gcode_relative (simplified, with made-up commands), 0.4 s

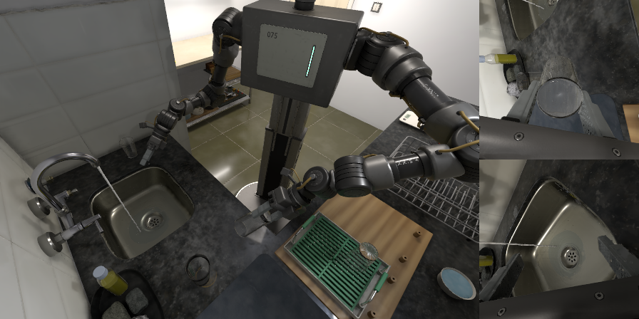R 463 -474 928, 75 -14 -64, -59 -56 -58, 105. L 536 120 1039, 38 -56 -73, -41 60 -68, 53. Base. Camera 876 198 1637, -63 -31 -72, -46 89 3

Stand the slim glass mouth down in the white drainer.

T1 G91 G1 X-60.7 Y-84.9 Z5.9 A-30.3 B1.2 C1.5 S104.8
T2 G91 G1 X-0.3 Y113.5 Z-6.9 A12.5 B9.3 C3.0 S43.1
